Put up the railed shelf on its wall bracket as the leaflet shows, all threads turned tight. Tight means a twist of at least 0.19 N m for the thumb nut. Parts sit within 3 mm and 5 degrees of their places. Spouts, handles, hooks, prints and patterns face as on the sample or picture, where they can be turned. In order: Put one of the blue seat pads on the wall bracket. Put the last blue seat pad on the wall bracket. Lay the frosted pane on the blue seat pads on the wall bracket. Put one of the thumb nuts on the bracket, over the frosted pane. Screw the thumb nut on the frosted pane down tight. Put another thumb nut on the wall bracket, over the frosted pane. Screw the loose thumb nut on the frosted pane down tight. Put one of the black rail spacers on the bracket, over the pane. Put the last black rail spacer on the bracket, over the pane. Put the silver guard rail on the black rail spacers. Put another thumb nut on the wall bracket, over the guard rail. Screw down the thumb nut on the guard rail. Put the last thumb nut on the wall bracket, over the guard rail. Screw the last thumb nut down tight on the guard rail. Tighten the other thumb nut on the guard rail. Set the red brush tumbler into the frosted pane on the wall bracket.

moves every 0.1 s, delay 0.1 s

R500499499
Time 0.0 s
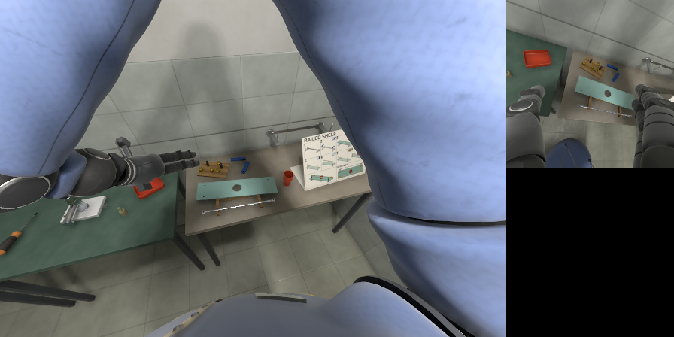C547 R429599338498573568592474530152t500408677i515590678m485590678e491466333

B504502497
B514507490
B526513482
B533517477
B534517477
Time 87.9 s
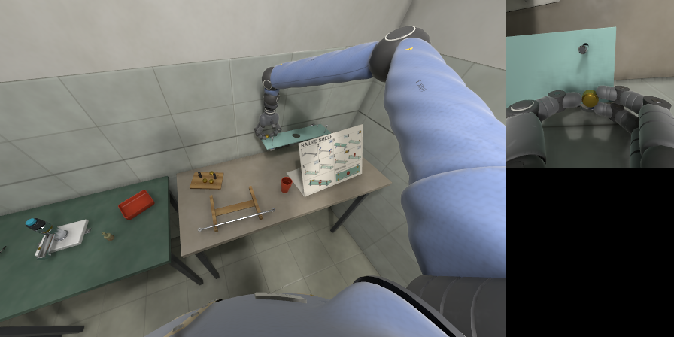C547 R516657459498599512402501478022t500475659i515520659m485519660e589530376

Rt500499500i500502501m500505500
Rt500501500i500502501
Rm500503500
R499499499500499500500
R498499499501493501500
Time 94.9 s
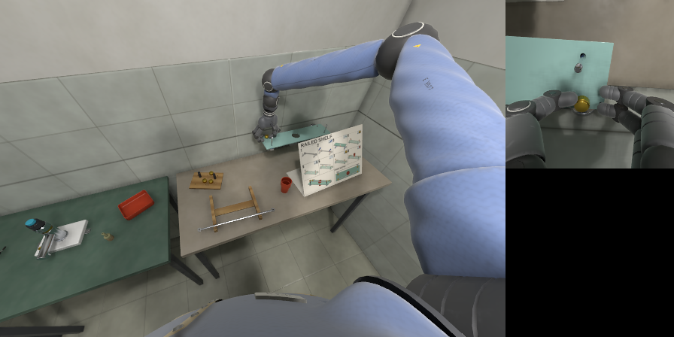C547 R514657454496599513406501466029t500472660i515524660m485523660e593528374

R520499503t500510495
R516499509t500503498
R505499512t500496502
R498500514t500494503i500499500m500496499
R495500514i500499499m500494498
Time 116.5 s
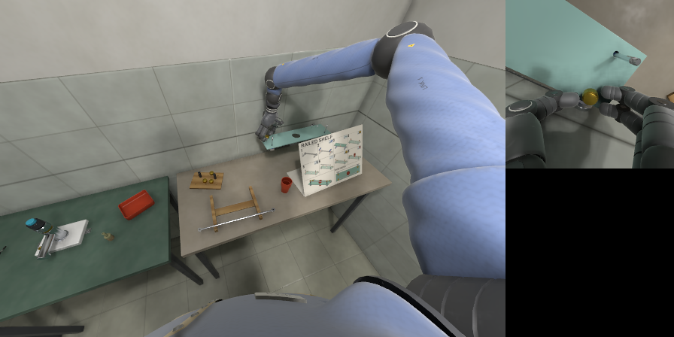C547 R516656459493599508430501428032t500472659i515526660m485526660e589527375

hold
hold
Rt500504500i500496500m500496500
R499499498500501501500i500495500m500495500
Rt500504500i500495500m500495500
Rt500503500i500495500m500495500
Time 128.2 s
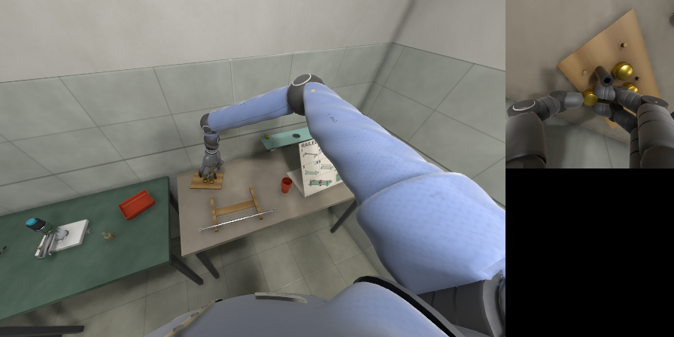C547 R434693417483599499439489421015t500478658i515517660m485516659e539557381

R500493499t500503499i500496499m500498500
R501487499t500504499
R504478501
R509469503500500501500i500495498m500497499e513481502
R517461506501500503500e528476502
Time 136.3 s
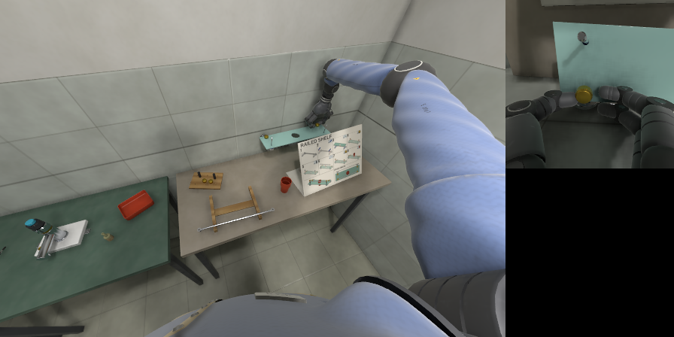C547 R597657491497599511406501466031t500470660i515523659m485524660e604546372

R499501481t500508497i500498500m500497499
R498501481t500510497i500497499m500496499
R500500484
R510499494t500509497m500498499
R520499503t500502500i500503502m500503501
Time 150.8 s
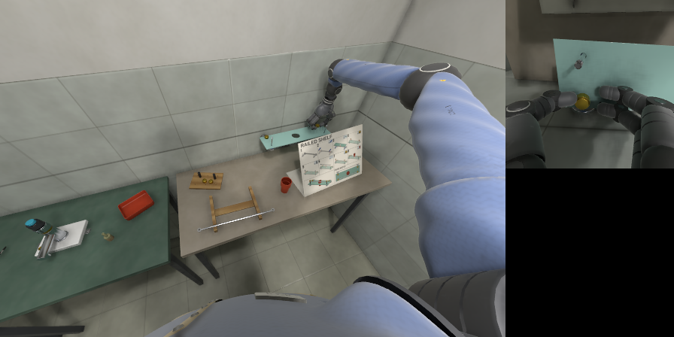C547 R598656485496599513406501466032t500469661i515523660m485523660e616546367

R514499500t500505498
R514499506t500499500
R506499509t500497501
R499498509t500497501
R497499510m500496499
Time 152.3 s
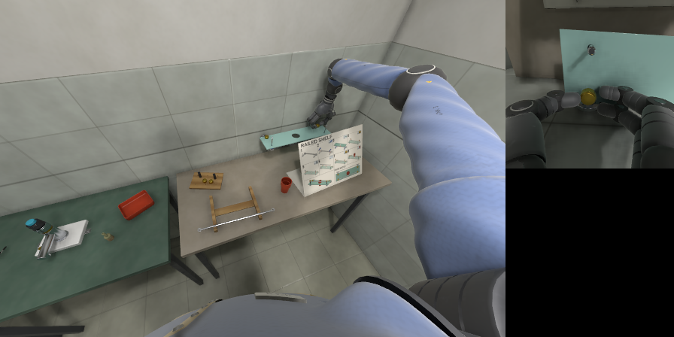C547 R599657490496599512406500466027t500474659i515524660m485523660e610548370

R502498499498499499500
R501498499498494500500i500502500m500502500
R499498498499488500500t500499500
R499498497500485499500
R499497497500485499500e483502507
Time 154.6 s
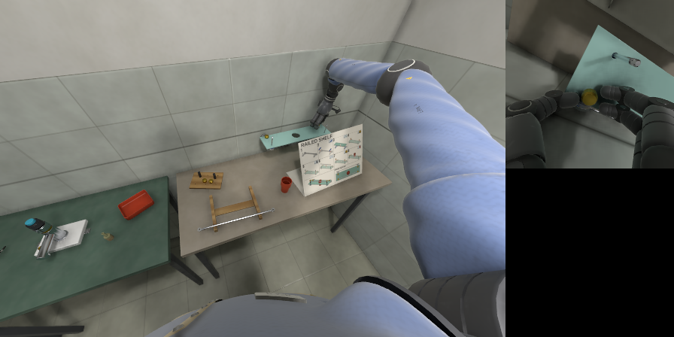C547 R600656490492599507431500428027t500475658i515524660m485524660e602546373

Rt500503500i500495500m500495500
Ri500495500m500495500
Rt500502500i500495500m500495500
Rt500498500i500495500m500495500
R499498497500501500500t500499500i500499500m500499500
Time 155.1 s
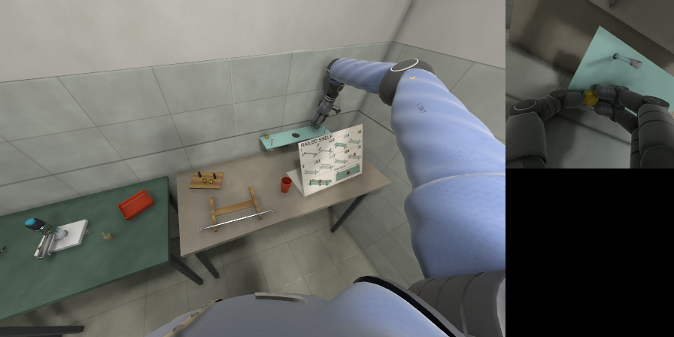C547 R600656490492599508431500428016t500478659i515517660m485518660e602546373

R499498497500507500500t500506497i500496497m500496497
R499499498500513500500t500512494i500491495m500491495
R499499498500516500500t500513494i500490495m500491495
R499499498500517500500t500510495
R499499498500517500500t500511494i500489494m500489494
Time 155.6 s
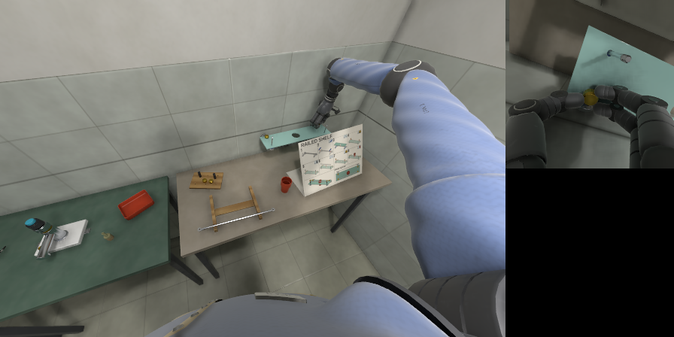C547 R600656490494599509418500443014t500480657i515516660m485516660e604547373

R499499498500517499500t500512493i500487492m500487493
R499499498500517499500t500513493
R499499498500517500500
R499499499500518500500i500487492
R499499499500518500500
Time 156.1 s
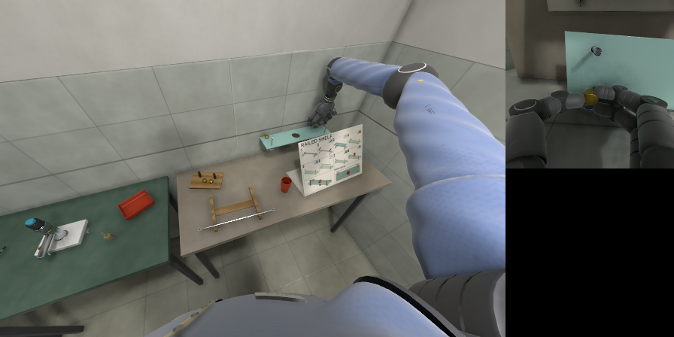C547 R601656490497599510405501468013t500481657i515516660m485517660e606548372

R499499499500517500500
R500499499500516500500
R500499500500511500500
hold
hold
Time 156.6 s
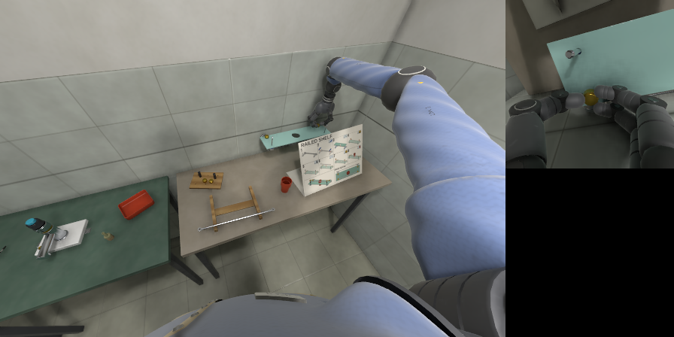C547 R601656490500599510400501495013t500481657i515516660m485517660e606550372

Rt500509495i500490494m500489494
Rt500503498i500497498m500496498
Rt500499500i500501500m500501500
Rt500498500i500502500m500502500
Rt500496500i500504500m500504500
Rt500495501i500504500m500505500
R499498498t500492501i500509500m500507500
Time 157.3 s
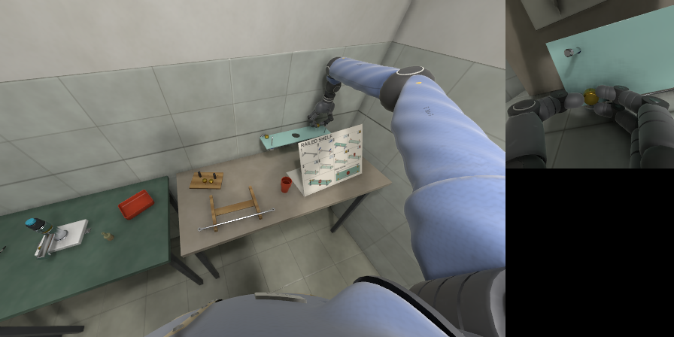C547 R601656490500599511400500496018t500478657i515519660m485519660e605550373

Rt500495501i500509500m500506500
Rt500497501i500506500
Ri500501500
hold
hold
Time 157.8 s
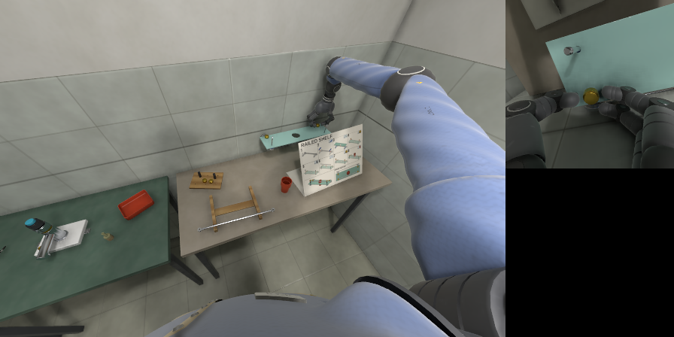C547 R601656490500599511400500496032t500472658i515527660m485526660e605550372

hold
R499499497
R499499496501499500500
R499498496501493500500
R499498497500486500500
R498498498500484500500
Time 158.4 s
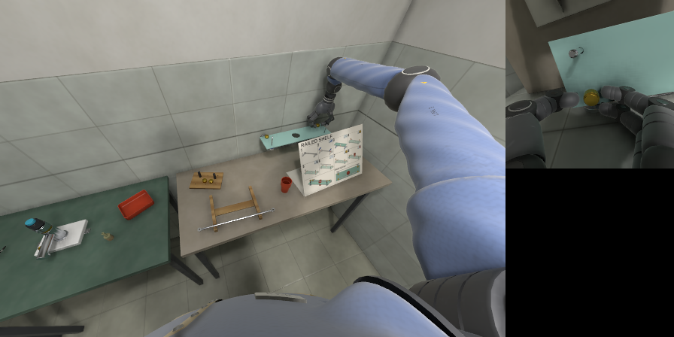C547 R601656490499599511401500488031t500472658i515526660m485526660e607549371

R498498499500483500500
R499498498500483500500
R498497498500484500500
R499498497500484500500
R499498497500483500500e483502506
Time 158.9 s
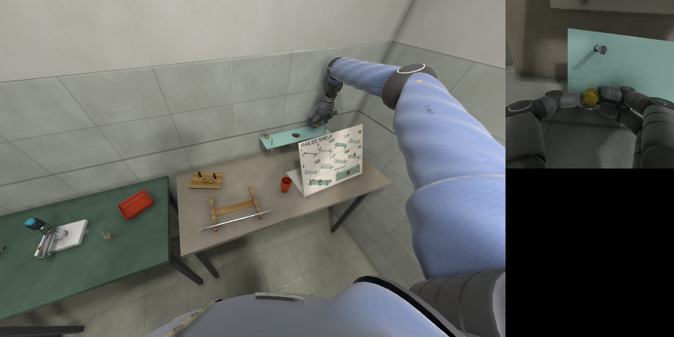C547 R600656490496599510409500458031t500472658i515526660m485526660e605548372

R499498497500483500500
R498498498500484500500
R498499497500484500500
R498498497500484500500
R500498497500491500500
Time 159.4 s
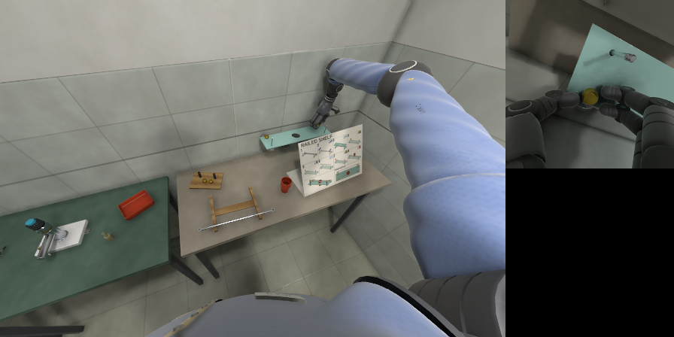C547 R600656490493599508427500431031t500472658i515526660m485526660e602547373

R499498497
hold
hold
Rt500505500i500496500m500496500
R498499497500500499500t500506500i500495500m500495500
Ri500495500m500495500
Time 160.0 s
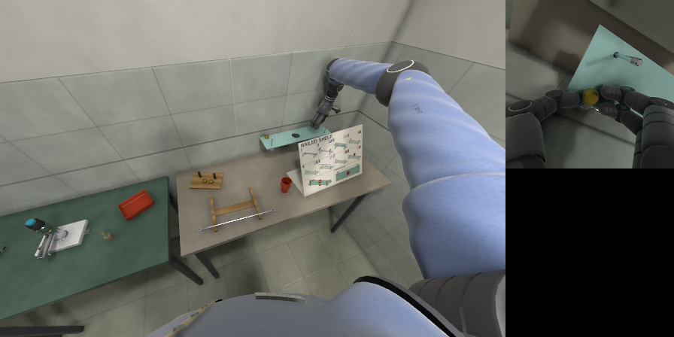C547 R600656490492599507431500428030t500473658i515526660m485526660e601547374

Rt500503500i500495500m500495500
R499499496t500502500i500495500m500495500
Rt500497500i500495500m500495500
Ri500495500m500495500
R499499497500501500500i500500499m500495500
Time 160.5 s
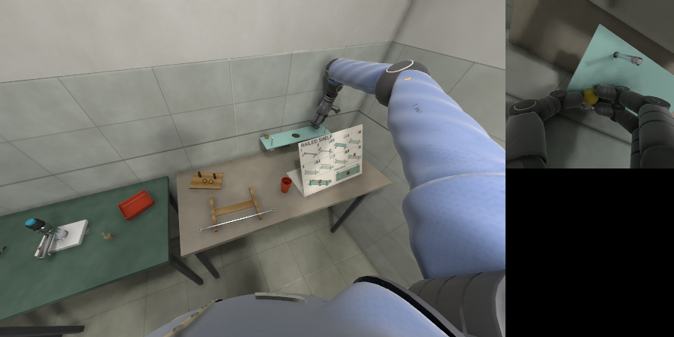C547 R600656490493599507431500428018t500477658i515518660m485517660e600547374

R499498497500507500500m500495500
R499498498500513500500i500501499m500495500
R500499497500516500500t500507498i500494498m500496498
R500499497500517500500t500514494i500489496m500493495
R500499497500517500500t500518491i500485493m500489492
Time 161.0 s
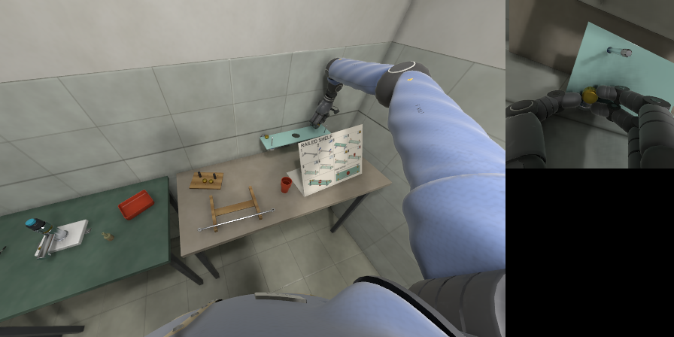C547 R600656490494599508418500443015t500478658i515518660m485512660e603548373

R500499498500517500500i500485493m500490494
R500500498500517499500t500515492i500483492m500490496
R500500497500517499500t500515492i500482491
R500500498500518500500m500491496
R500500498500518500500
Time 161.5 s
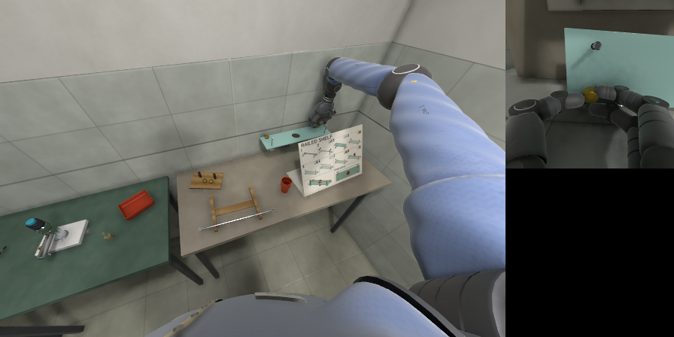C547 R600656491497599510405501468011t500480658i515518661m485510658e603549373

R500500498501518500500
R500500498501516500500
R500500498500511500500
R500500498
Rt500515491m500493496
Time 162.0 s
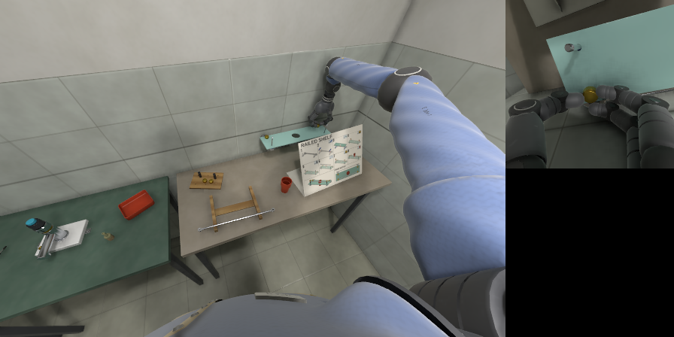C547 R600656491500599510400501495011t500480658i515519661m485508658e603550373

hold
Rt500512493i500486493m500495498
R500500496t500504498i500495498m500498499
Rt500499500i500501500m500501500
R500500495t500498500i500502500m500502500
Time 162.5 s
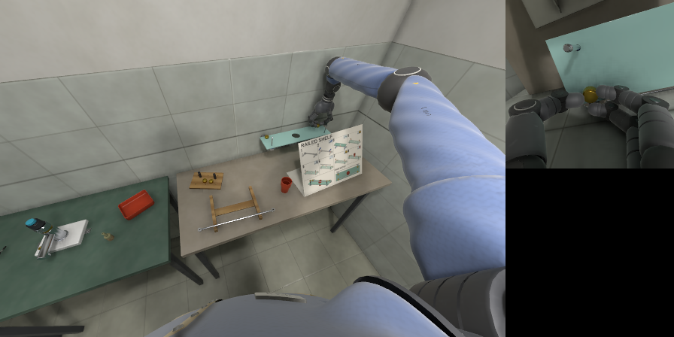C547 R601656491500599510400501495011t500480658i515519661m485508658e604550373

Rt500496500i500504500m500504500
Rt500495500i500505500m500505500
R499500494500499500500t500492500i500509499m500516501
R499499494500492500500t500495500i500506499m500519502
R498499494500486500500t500498500i500502499m500523503
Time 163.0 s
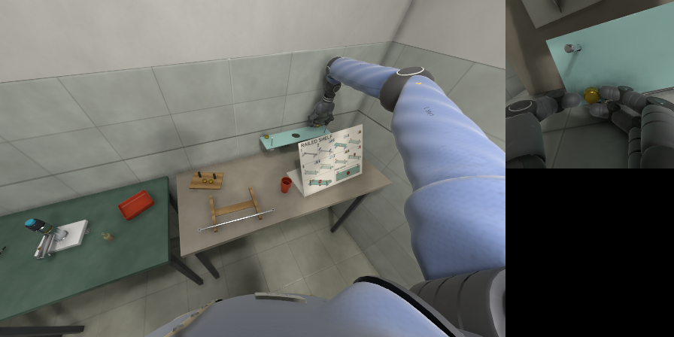C547 R601656490500599511400501494023t500473658i515526660m485512656e605550372

R496498494500483500500i500499500m500518504
R499497497500483500500m500503501
R499499498500483500500m500496501
R499499498500483500500t500500501
R499498498501483500500
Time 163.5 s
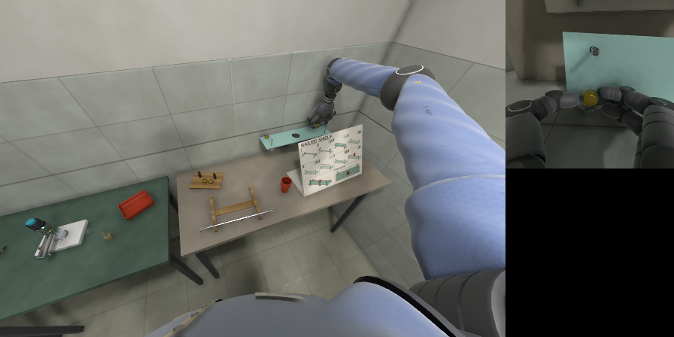C547 R601656490496599509408500460032t500472658i515526660m485528660e605549372

R499498498501484500500
R499498497500484500500
R498498497500483500500e481503507
R498498497500483500500
R499498497500485500500
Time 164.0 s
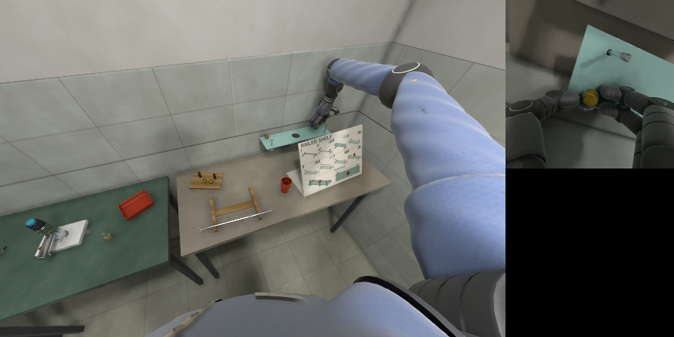C547 R600657490493599508425500433031t500472659i515526660m485527660e602547373

R499499497500491500500
hold
hold
hold
R498499496t500504500i500495500m500495500
hold
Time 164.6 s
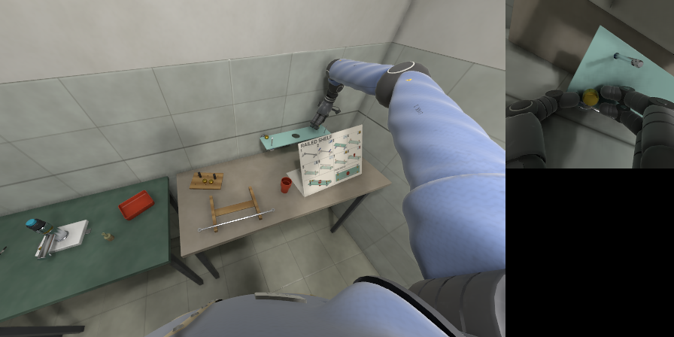C547 R600657490492599507431500428031t500472659i515526660m485526660e601547373

R499498496i500495500m500495500
Rt500503500i500495500m500495500
Rt500503500i500495500m500495500
Rt500503500i500495500m500495500
Rt500498499i500495500m500495500
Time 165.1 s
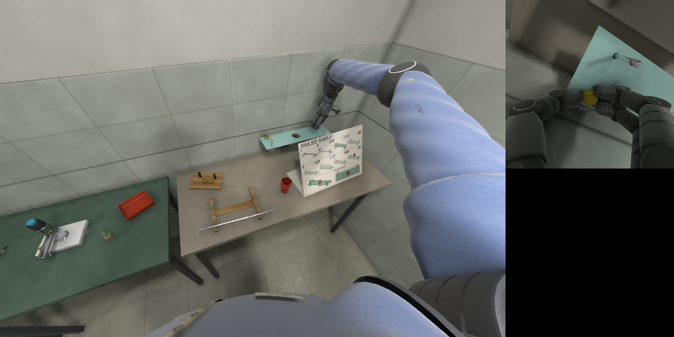C547 R600657490492599507431500428019t500477659i515518660m485519660e602547373

R499499497500501500500t500498499i500495500m500495500
R499499497500507500500t500501499i500500499m500499499
R499499497500514499500t500508497i500495497m500496497
R500499497500517499500t500514494i500491495m500491495
R499499497500517500500t500517491i500487493m500487493
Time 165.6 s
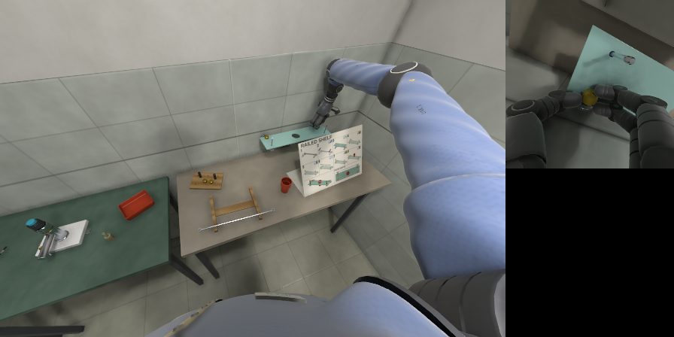C547 R600657490494599508424500435016t500478658i515516660m485516660e603548373

R499499497500517500500t500514492
R498499498500517500500t500515493i500486492m500484492
R498499498500517500500i500486492
R498499499500518500500m500483491
R498500499500518500500t500514493
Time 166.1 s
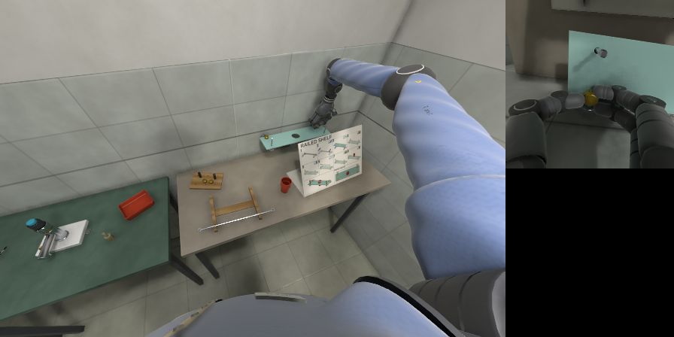C547 R600657490497599510408501462013t500481657i515515660m485517661e605549372

R498500500500518500500
R498500500500518500500
R498500500500517500500
R499500501500511500500
Ri500491494m500481489
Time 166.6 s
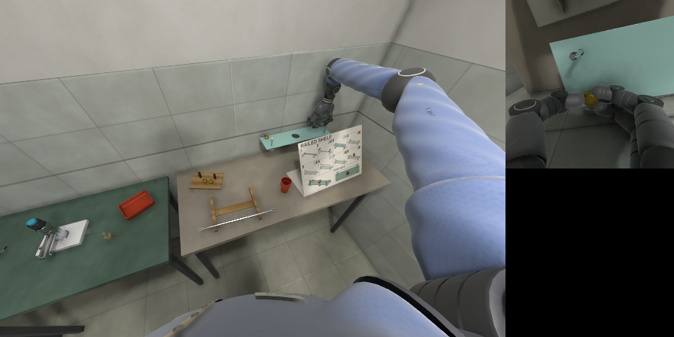C547 R601657490500599511400501492012t500480658i515512659m485518661e606551373

R499500501500502500500t500515492i500491494m500483491
hold
Rt500512494i500493496m500487494
Rt500504498i500497499m500495498
Rt500499500i500501500m500501500
Rt500497500i500502500m500502500
Rt500496500i500504500m500504500
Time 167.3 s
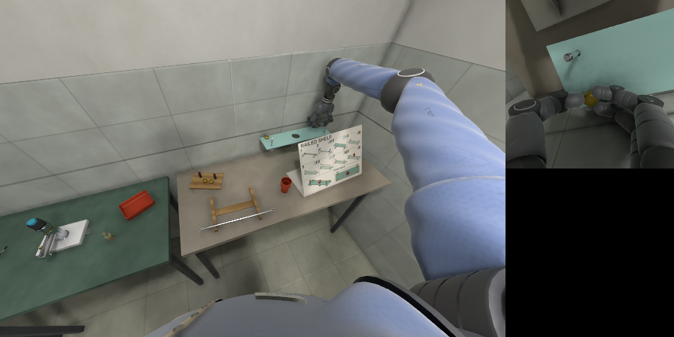C547 R601657490501599510400501496013t500480657i515512658m485519661e606551373

Rt500495500i500505500m500505500
Rt500493500i500515502m500508499
Rt500496501i500518503m500506499
Ri500518504m500503499
Ri500508502
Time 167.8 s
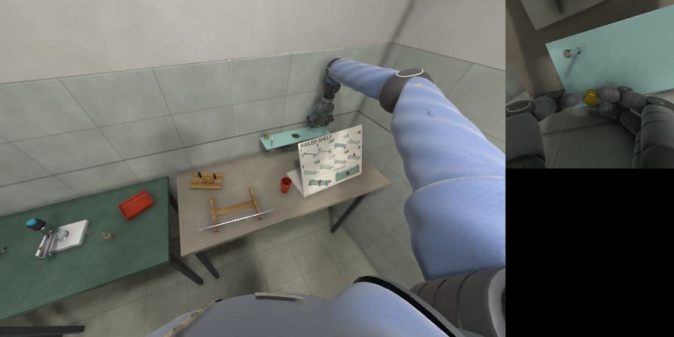C547 R600657490501599510400501496033t500472658i515528660m485527660e605551372

Ri500499501m500499500
Rm500499500
R499497497i500496500
R499494497
R499490497500499500500
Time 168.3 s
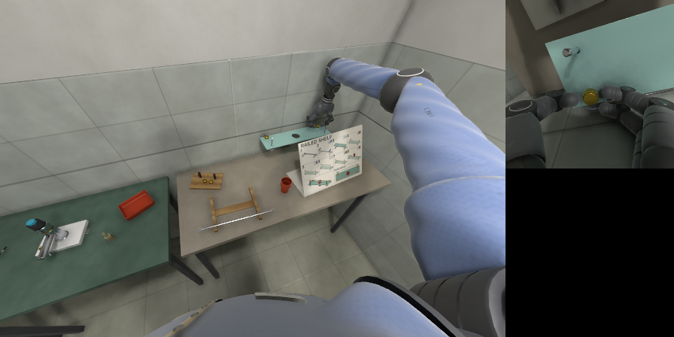C547 R600657490501599510400501496032t500472658i515527660m485526660e605551372

R500482496500497500500
R500475494500493500500
R500471491500489500500
R501472489500486500500
R501474489501485500500
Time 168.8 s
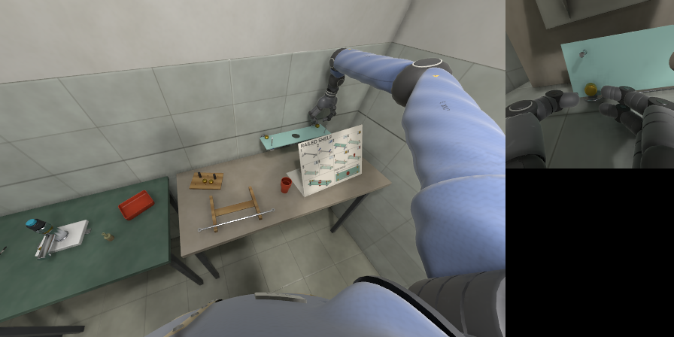C547 R601644487499599511402501481031t500472658i515526660m485526660e612542369

R500478491500487501500e503487497
R500484493500491501500e495492502
R499489496500494500500
hold
R499498497
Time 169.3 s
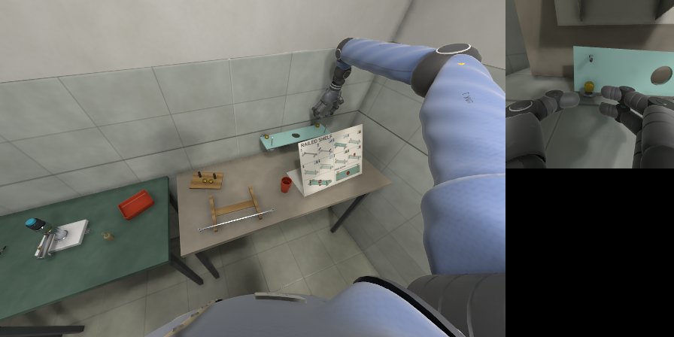C547 R602637485497599511406501465031t500472658i515526660m485526660e616536366

hold
hold
hold
hold
R499498499
hold
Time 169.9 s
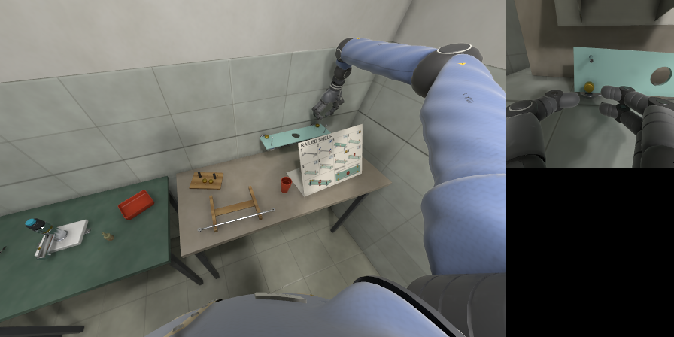C547 R602637485497599511406501466031t500472658i515526660m485526660e616536366

hold
R499498498
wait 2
R495495496
R489493493t500503499i500496499m500497499e496497502
R480492488t500502500i500496500m500497500e500491499
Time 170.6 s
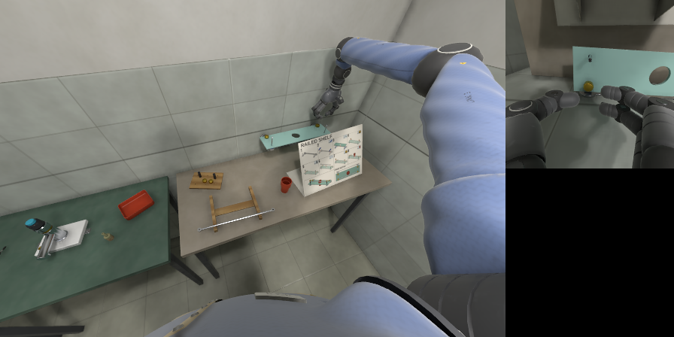C547 R600636485497599511406501466031t500472658i515526660m485526660e616536366

R471492484t500502499i500497499m500497499e505491495
R463493479503501501500t500507497i500494497m500493497
R456493476506502501500t500501500i500499500m500499500
R454495473509503502500t500503499i500496499m500497499
R452496473512503503500t500498502i500502502m500502502
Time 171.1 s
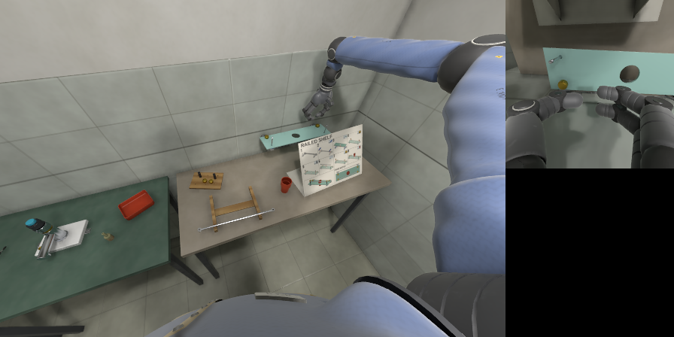C547 R582633475497598518405503468020t500478657i515521659m485521659e626531360

R452497472513504504500
R451498472513504504500
R451499473513504504500
R451499474514504504500
R452501473514503504500
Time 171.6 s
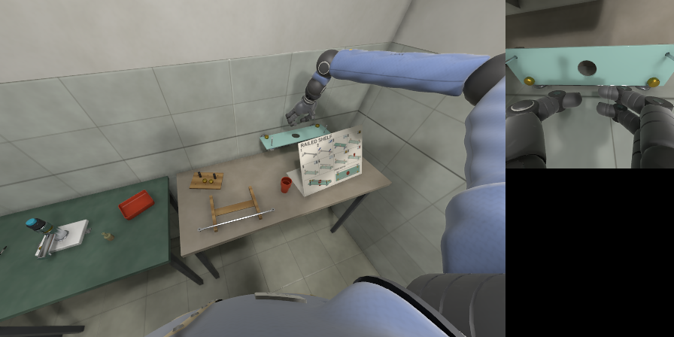C547 R554632460494589545403504477023t500476658i515522660m485522660e641537351

R452502473513503505500e503511499
R452503473513503505500e498510503
R451503473513503504500e493511506
R452504474512503505500e489514510
R452505474511503505500e484514513
